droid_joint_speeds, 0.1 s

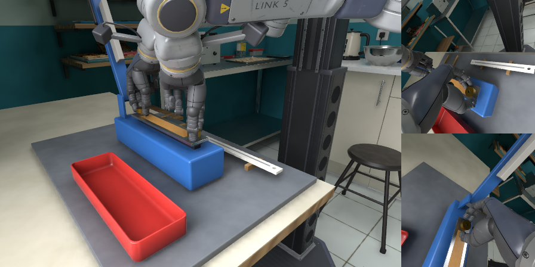R joints -60 65 78 62 -99 -93 96, 503 -99 113, -1 0 -100, -11 -99 0, 30, tips 15 24 124, 24 69 126, 7 69 125, -10 40 66, -21 39 59. L joints 22 67 -77 52 100 -94 -103, 501 100 113, 0 0 -100, 65 76 0, 30, tips 14 -24 124, 24 -69 125, 6 -69 126, -10 -40 65, -22 -40 58. Torso joints 714. Base. Camera 773 451 286, -59 -72 -38, -77 64 -1

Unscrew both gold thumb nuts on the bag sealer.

[0.90, 0.38, 0.24, -1.14, 0.10, -0.88, 2.13, 0.68, 0.000, 0.000, 0.000, 0.000, 0.000, 0.000, 0.000, 0.000, 0.000, 0.000, 0.000, 0.000, 0.000, 0.000, 0.000, -0.77, 0.34, -0.44, -0.85, -0.05, -0.72, -1.97, 0.70, 0.000, 0.000, 0.000, 0.000, 0.000, 0.000, 0.000, 0.000, 0.000, 0.000, 0.000, 0.000, 0.010, 0.004, 0.013, 0.004, 0.000, 0.000, 0.00]
